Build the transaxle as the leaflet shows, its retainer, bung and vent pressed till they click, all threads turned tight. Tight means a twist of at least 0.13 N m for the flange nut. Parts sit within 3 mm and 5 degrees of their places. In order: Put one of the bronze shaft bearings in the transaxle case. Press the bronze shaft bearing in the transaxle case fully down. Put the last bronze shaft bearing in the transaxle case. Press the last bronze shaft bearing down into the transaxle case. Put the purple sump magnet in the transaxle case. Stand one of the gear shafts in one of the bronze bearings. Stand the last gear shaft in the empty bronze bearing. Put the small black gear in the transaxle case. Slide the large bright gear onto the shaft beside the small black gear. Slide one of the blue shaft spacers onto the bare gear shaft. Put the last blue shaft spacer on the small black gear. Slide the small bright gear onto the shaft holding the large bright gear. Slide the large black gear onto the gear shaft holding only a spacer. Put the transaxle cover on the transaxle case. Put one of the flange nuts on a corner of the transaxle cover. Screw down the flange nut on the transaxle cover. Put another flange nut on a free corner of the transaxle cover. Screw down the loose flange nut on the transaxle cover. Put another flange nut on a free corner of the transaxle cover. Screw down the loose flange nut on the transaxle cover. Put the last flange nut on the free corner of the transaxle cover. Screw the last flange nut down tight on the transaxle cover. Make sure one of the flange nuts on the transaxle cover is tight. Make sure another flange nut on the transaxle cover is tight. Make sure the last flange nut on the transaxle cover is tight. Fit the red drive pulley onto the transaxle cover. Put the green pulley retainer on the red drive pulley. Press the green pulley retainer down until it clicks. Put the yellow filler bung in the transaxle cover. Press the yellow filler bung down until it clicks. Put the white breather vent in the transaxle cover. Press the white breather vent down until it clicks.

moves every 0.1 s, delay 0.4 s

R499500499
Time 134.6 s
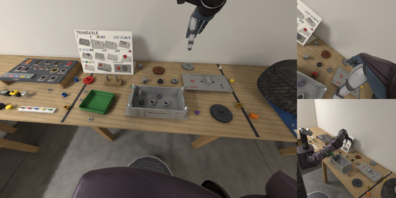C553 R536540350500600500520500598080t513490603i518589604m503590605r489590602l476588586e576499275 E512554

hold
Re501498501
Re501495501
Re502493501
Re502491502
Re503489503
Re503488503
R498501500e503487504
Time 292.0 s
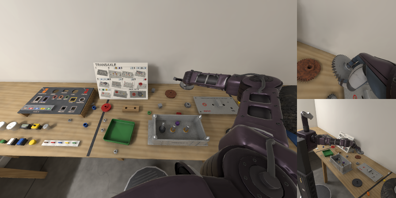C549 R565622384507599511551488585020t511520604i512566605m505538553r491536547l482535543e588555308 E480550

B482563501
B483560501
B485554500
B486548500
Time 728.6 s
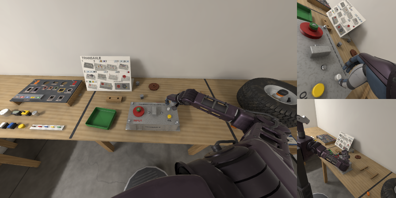C549 R532628346500600500452500588025t513520605i520558605m505559606r492534555l482533550e596580284 E480550

hold
R499490500t500489500i500512500m500511500
R499481499t500477500i500524500m500523500
R498477499t500471498i500529499m500529499
R498477499t500479498
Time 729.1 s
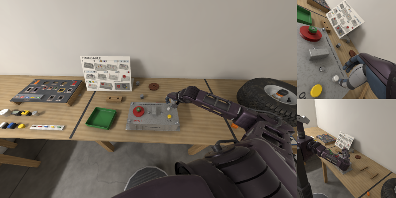C549 R532624346500600500452500588025t513520605i520558605m505559606r492534555l482533550e597577285 E480550

R499476500
R499477500
R499480500
R499485499
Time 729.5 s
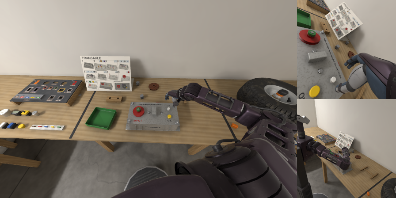C549 R532618346500600500452500588067t513500605i520580606m505579606r492534555l482533550e597574286 E480550

R499492499
hold
hold
hold
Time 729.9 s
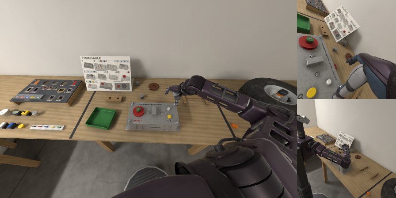C549 R532609346500600500452500588080t513489603i520589604m505589605r492534555l482533550e598570287 E480550

hold
hold
hold
hold
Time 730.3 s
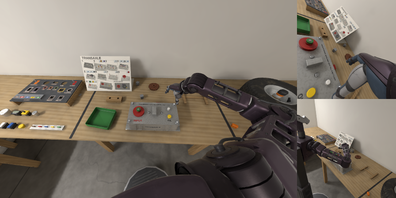C549 R532607346500600500452500588080t513489603i520589604m505590605r492534555l482533550e598570287 E480550

hold
hold
hold
hold
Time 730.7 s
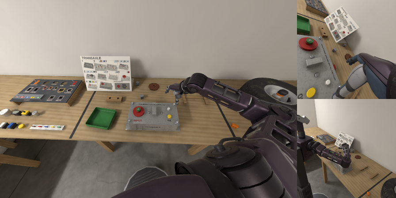C549 R532607346500600500452500588080t513489603i520589604m505590605r492534555l482533550e598570287 E480550

hold
hold
hold
hold
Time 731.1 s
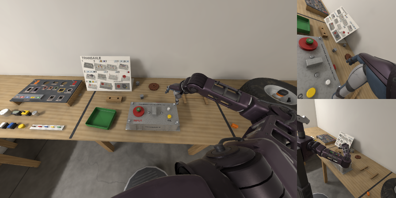C549 R532607346500600500452500588080t513489603i520589604m505590605r492534555l482533550e598570287 E480550

done
